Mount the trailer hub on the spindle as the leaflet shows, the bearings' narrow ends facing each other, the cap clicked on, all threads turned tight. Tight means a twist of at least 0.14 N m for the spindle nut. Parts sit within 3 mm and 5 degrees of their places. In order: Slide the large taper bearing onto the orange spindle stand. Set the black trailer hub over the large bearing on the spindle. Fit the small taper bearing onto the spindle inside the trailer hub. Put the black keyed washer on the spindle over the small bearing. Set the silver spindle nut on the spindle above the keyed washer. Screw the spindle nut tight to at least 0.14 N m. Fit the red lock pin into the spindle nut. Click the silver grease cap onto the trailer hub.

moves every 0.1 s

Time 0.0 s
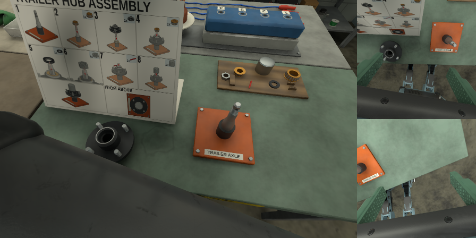C557 R597529281500600500594500465110e613480205 L494511317500600500593500464110e424486307 E520558

hold
B500499500
B501497499
B502494498
B502491497
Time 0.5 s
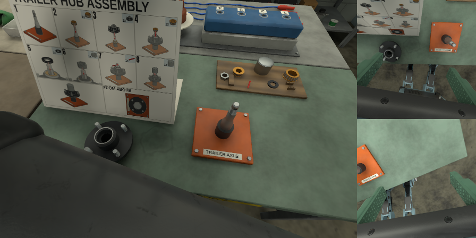C557 R597528281500600500594500465110e614480205 L494511317500600500593500464110e424486307 E520558

B503488496
B503485495
B504482494
B505479493
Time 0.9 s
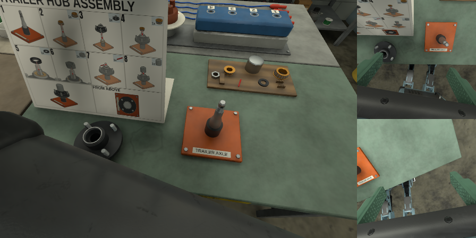C557 R597528281500600500594500465110e613480205 L494511317500600500593500464110e424486307 E520558

B506476492
B506474491
B506473490
B507471490
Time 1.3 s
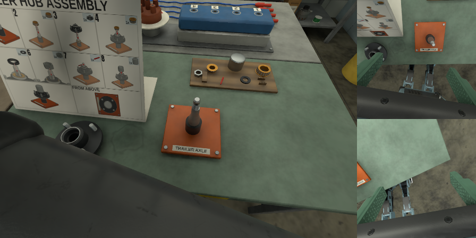C557 R597529281500600500594500465110e613480205 L494511317500600500593500464110e424486307 E520558

B508468490
B508466489
B508465488
B508464488
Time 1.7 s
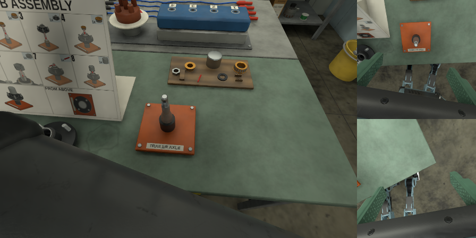C557 R597529281500600500594500465110e613480205 L494511317500600500593500464110e424486307 E520558

B508463487
B509462487
B509461487
B509461487
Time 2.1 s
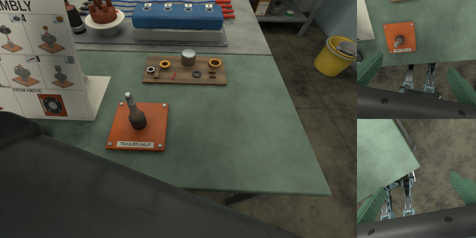C557 R597528281500600501594500465110e616480204 L494511317500600500593500464110e427486307 E520558

B509461487
B509461487
B509461487
B509462487
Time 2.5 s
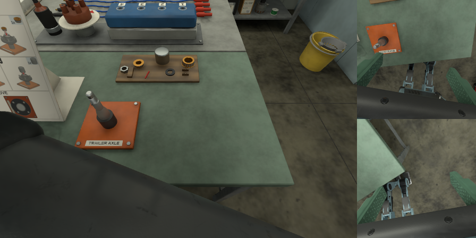C557 R597528281500600500594500465110e613480205 L494511317500600500593500464110e424486307 E520558

B509463487
B508464488
B508465488
B508467489
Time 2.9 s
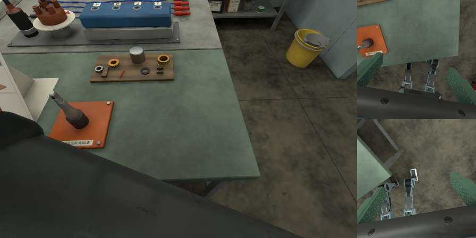C557 R597529281500600500594500465110e615480204 L494511317500600500593500464110e426486307 E520558

B507468489
B507470490
B506472491
B506475492
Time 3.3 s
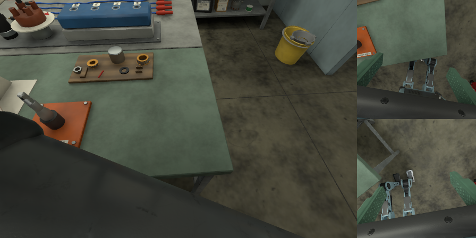C557 R597529281500600501594500465110e615480205 L494511317500600500593500464110e426486307 E520558

B505477492
B505480493
B504482494
B504485495
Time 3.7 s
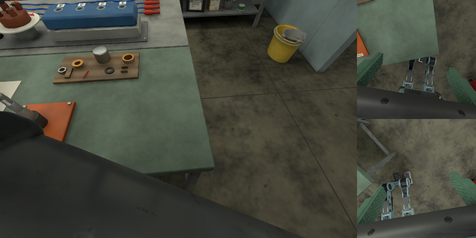C557 R597529281500600500594500465110e613480205 L494511317500600500593500464110e424486307 E520558

B503488496
B502491497
B501494498
hold
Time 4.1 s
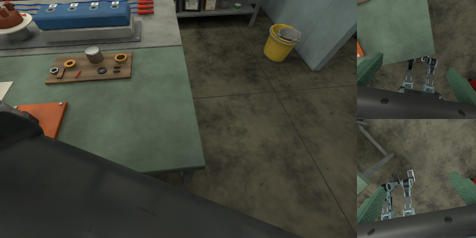C557 R597529281500600500594500465110e613480205 L494511317500600500593500464110e424486307 E520558

hold
hold
hold
hold
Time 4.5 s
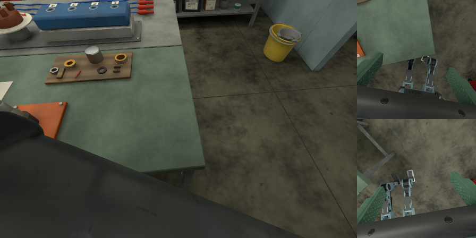C557 R597528281500600500594500465110e613480205 L494511317500600500593500464110e424486307 E520558

hold
E510497
E534489
E567478
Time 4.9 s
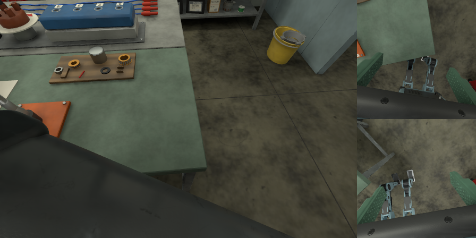C556 R599529276500600500592500461110e612480200 L498511317500600500591500460110e427486310 E523557

E598467
E619460
E625458
E615461
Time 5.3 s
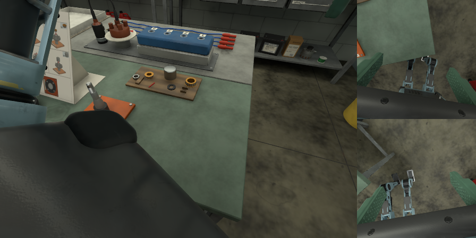C547 R607531225500600500565500424110e585483151 L536514307500600500564500423110e469489332 E549548

E588470
E552482
hold
hold
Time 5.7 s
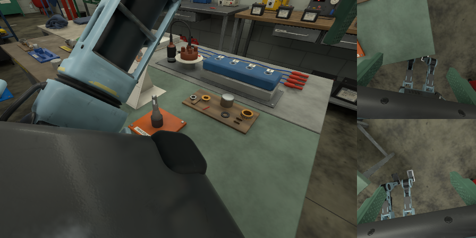C541 R601533192500600500539500408110e557485128 L556516291500600500538500407110e500491335 E567542

hold
hold
hold
hold
L501508509
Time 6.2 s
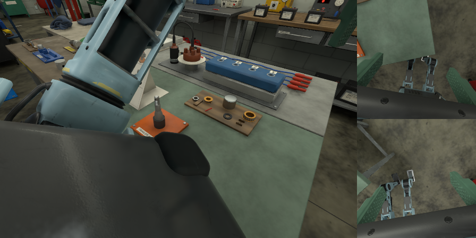C541 R600533191500600500538500408110e556485128 L557516291500600500537500407110e501491335 E567542

L503518519
L505527529
L506531535
L506534537
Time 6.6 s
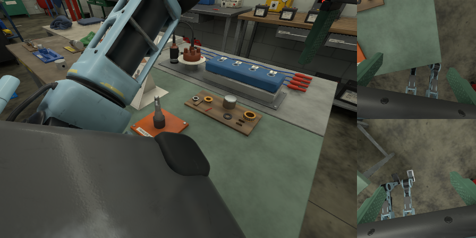C541 R600533191500600500538500408110e556485127 L559528304500600500537500407110e499498343 E567542

L506534537e490520519
L506534537e490519517
L506534538500500500460e491520516
L507534537500500500460
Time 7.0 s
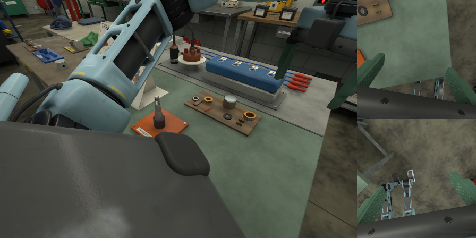C541 R600534191500600500538500408110e556485127 L562543321500600500537500407097e495508351 E567542

L507534537500500500460
L506533537
L506533538
L506534537
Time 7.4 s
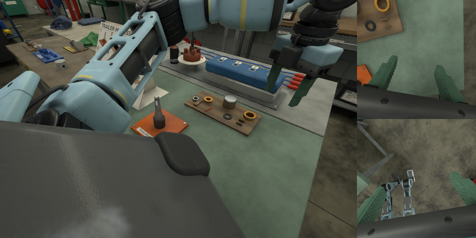C541 R600534191500600500538500408110e556485127 L565556335500600499537499407064e492517356 E567542

L506534537501500500500e496514506
L506534537e497514505
L506534537e500514504
L506535537
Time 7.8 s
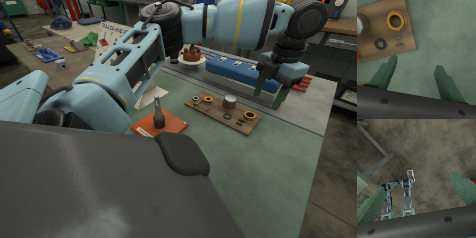C541 R600533191500600500538500408110e556485127 L568573353500600500537500407064e492524359 E567542

L506535536
L506535535
L506535533
L505531527
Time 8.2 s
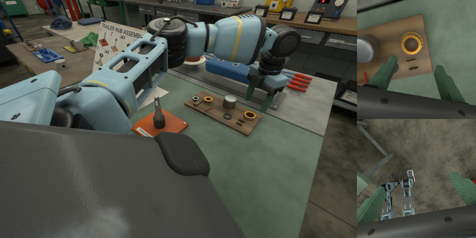C541 R600534191500600500538500408110e556485127 L571589368500600500537500407064e494531359 E567542

L503525520
L502517511
L501512505
hold
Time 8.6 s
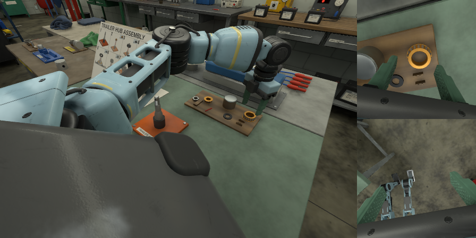C541 R600534191500600500538500408110e556485127 L572596373500600500537500407064e496535359 E567542

L500502500
hold
hold
L501507497e502500500
L503514495e504503499
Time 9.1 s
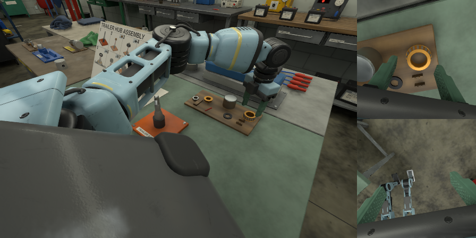C541 R600533191500600500538500408110e556484127 L572597372500600500537500407064e496534359 E567542

L502518496e502505499
L501517499
L500515500
L499511500
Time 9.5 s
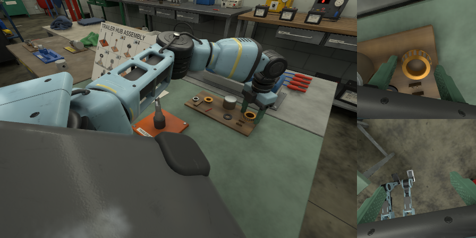C541 R600534191500600500538500408110e556485127 L573605371500600500537500407064e497539358 E567542

L500505500
L500503500
hold
hold
L500501501500500500460
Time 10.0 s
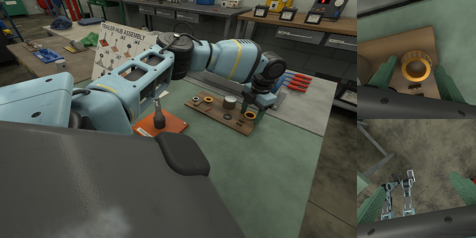C541 R600534191500600500538500408110e556485128 L573606371500600500537500407064e497539359 E567542

L500501501500500500460
L499501501500500500460
L499501500500500500490
L500501500500500500490
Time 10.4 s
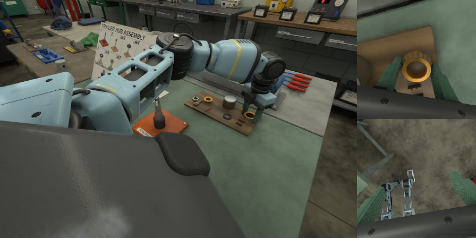C541 R600534191500600500538500408110e556485128 L573606371500600500537500407050e497539359 E567542

L500501500500500501490
hold
hold
hold
hold
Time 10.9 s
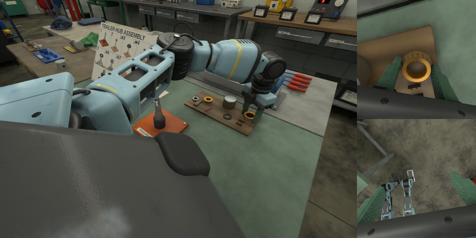C541 R600534191500600500538500408110e556485127 L573606371500600500537500407050e498539358 E567542

L495490500
L489478499
L477470497
L465469496
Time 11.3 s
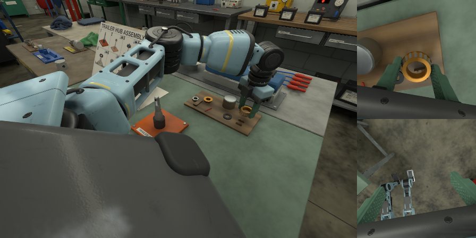C541 R600534191500600500538500408110e556485127 L565597371500600500537500407050e491536361 E567542

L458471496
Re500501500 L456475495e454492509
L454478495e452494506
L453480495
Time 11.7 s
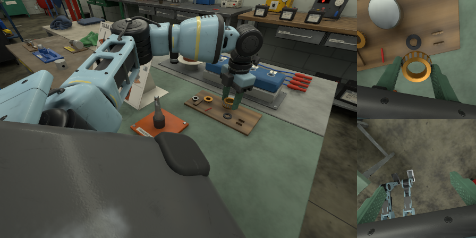C541 R600533191500600500538500408110e556485127 L545586369500600500537500407050e471532365 E567542

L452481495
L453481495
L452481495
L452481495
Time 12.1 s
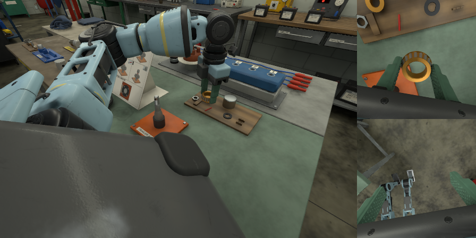C541 R600533191500600500538500408110e556485127 L524578367500600501537500407050e451536365 E567542

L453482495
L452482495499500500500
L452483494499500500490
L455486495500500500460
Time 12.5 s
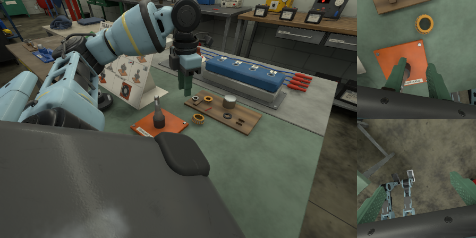C541 R600533191500600500538500408110e556485127 L506571365501600500537500407035e433542361 E567542

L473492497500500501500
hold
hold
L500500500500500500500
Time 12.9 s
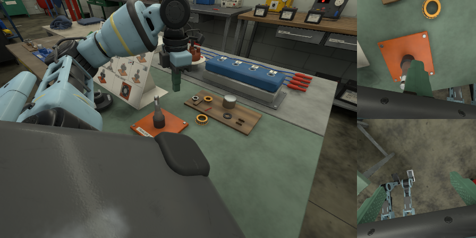C541 R600533191500600500538500408110e556485127 L499569364500600500537500407000e428545359 E567542

L500500500
L507507501500499500500
L517516503499498501540
L527526505499496501540
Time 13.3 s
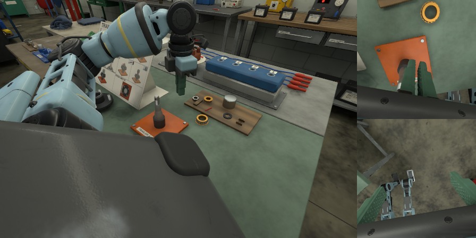C541 R600533191500600500538500408110e556485128 L503572365500600500538500408006e431544360 E567542

L533533506500495500540
L535536506501495499540
L535537506501495499529
L530534505500496500500
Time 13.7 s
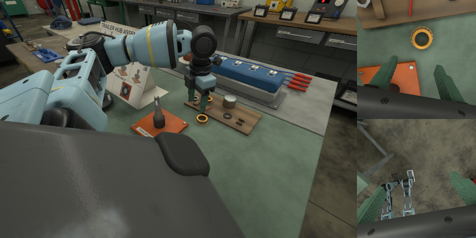C541 R600533191500600500538500408110e556485127 L518587367500600500545500411063e441541364 E567542

L523529504500497500500
L514521503500497499500
L506514501
L502507500
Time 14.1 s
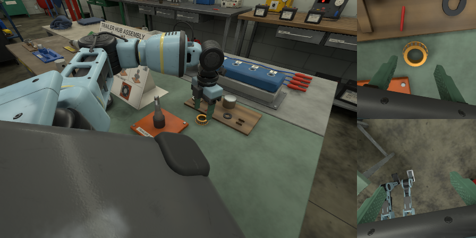C541 R600533191500600500538500408110e556485127 L525598368500600499549500413064e448541365 E567542

hold
hold
L501507502
L501515504501500500500
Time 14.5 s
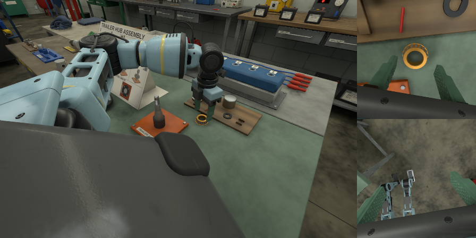C541 R600533191500600500538500408110e556485128 L525600369500600500549500413064e448541365 E567542

L501519504
L500518501
L500514500
L500509500
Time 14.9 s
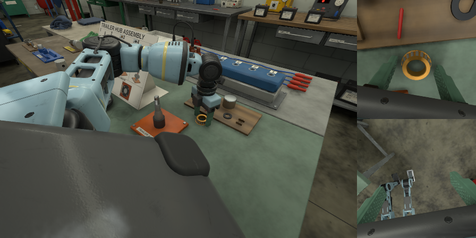C541 R600533191500600500538500408110e556485127 L525607370500600500549500413064e449542365 E567542

L500505500
L500504500
hold
hold
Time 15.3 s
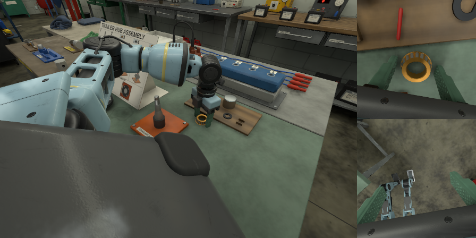C541 R600533191500600500538500408110e556485128 L525608370500600500549500413064e449543365 E567542

L499501500500500500496
hold
L499501500500500500496
hold
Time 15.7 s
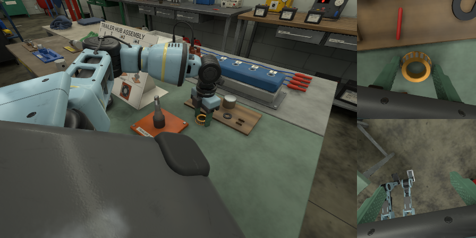C541 R600533191500600500538500408110e556485128 L525608370501600500549500413056e448543365 E567542

L500501500500500501496
hold
L500501500500500500496
hold
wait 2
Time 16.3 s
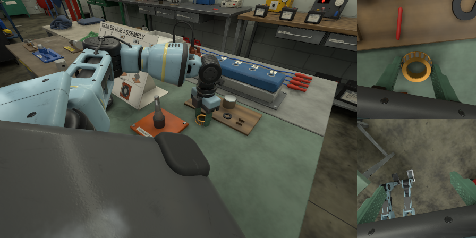C541 R600533191500600500538500408110e556485128 L525608370500600500549500413051e449543365 E567542

L498490500500500500496
L494478500
L487466498
L480461496
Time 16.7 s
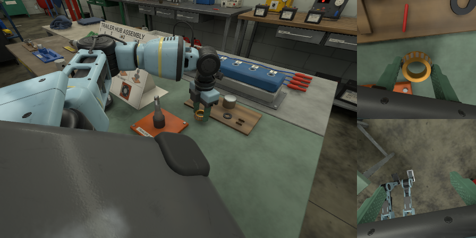C541 R600533191500600500538500408110e556485127 L522599369500600500549500413051e445542364 E567542

L473461496
L470463496
L468464495
L466465495
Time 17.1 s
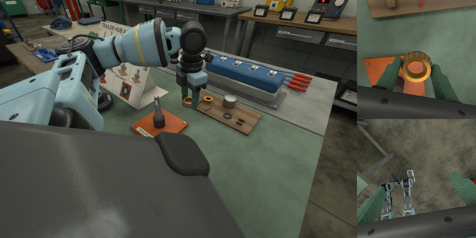C541 R600533191500600500538500408110e556485127 L509583367501600500549500413051e433543361 E567542

L465467495
L466469495e480508490
L471475495e485508492
L478482496
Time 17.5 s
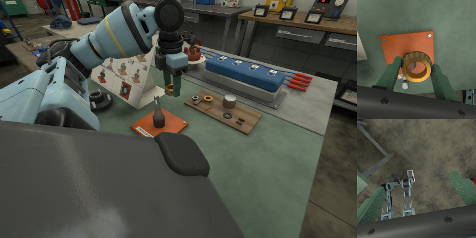C541 R600533191500600500538500408110e556485127 L495570365501600501549500413051e424545357 E567542

L485490498
L491496499
hold
L499499500
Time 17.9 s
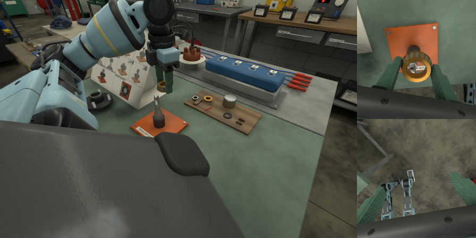C541 R600533191500600500538500408110e556485127 L490567365500600500549500413051e421546356 E567542

hold
hold
L492502495e490498495
L484504491e481499489
L483503492e482500489
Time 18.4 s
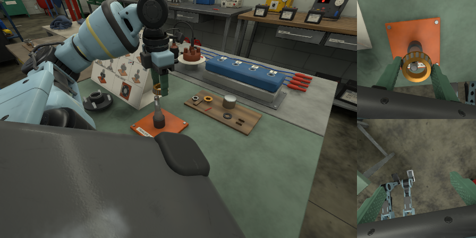C541 R600533191500600500538500408110e556485127 L486569363500600501549500413051e417546353 E567542

L488503494e487500492
L494507497e491499494
L498512499e493498495
L500518500e493496494
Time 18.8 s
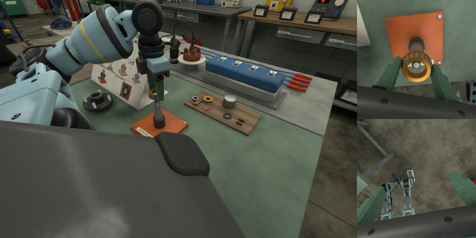C541 R600533191500600500538500408110e556485127 L483573362500600500549500413051e413546350 E567542

L500524500e491494493
L500532500e490493492
L499537500e492498493
L499532500
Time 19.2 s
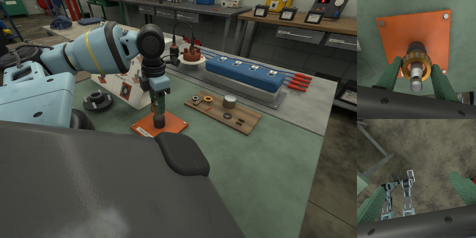C541 R600533191500600500538500408110e556485127 L483585362500600500549500413051e409544347 E567542

L500523500
L500514500
L500508499
L500504500
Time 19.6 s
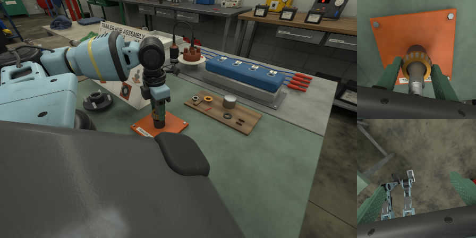C541 R600533191500600500538500408110e556485127 L483593361500600500549500413051e408544346 E567542

L500501500
hold
hold
L500500500500500500513
hold
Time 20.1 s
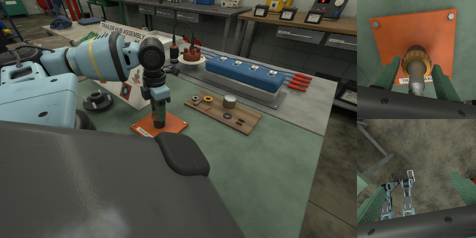C541 R600533191500600500538500408110e556485127 L483593362500600500549500413062e408544346 E567542

hold
hold
L500493500500499500500
L500480500500497500500
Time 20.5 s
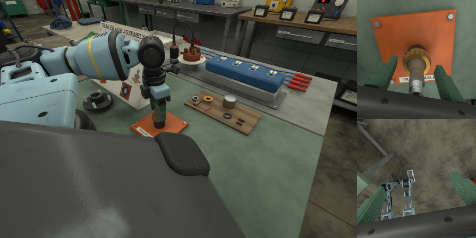C541 R600533191500600500538500408110e556485127 L483591361500600500550500413064e408544346 E567542

L501466500500496500500
L501455500500495500500
L497450502500495500500e507490505
L490451504500495500500e502481500
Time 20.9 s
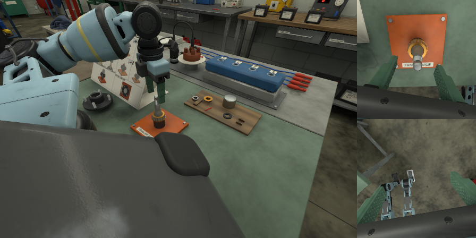C541 R600533191500600500538500408110e556485127 L483574362501600501555500417064e410541348 E567542

L479466509499494501512e489480490
L464487516499494501500e474476474
L455503521500494500500e468472463
L452510522501494500500e471476462
